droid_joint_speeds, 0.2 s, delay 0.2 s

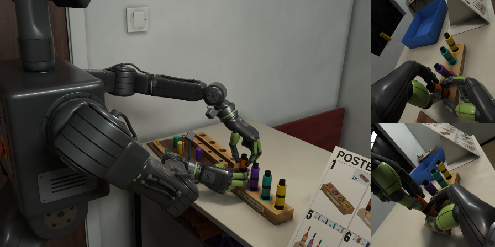R joints 45 -14 -77 49 147 97 4, 594 19 821, 96 0 -28, 0 -100 0, 17, tips 14 31 124, 23 63 125, 5 63 125, -10 43 56, -22 42 51. L joints 78 21 -85 69 84 -50 -7, 599 19 870, -1 0 -100, -60 80 0, 17, tips 16 -31 123, 24 -62 125, 6 -64 125, -10 -43 56, -22 -42 51. Torso joints 390. Base. Camera -164 -784 1405, 53 77 -36, 83 -56 2

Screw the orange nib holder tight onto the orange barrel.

[0.00, 0.00, 0.00, 0.00, 0.00, 0.00, 0.00, 0.97, 0.000, 0.000, 0.000, 0.000, 0.000, 0.000, 0.000, 0.000, 0.000, 0.000, 0.000, 0.000, 0.000, 0.000, 0.000, 0.02, -0.43, 0.28, -0.96, 0.46, -0.77, -1.60, 0.98, 0.000, 0.040, 0.015, 0.001, -0.018, 0.009, 0.000, -0.020, 0.009, 0.000, 0.000, 0.000, 0.000, 0.000, 0.000, 0.000, 0.000, 0.000, 0.00]
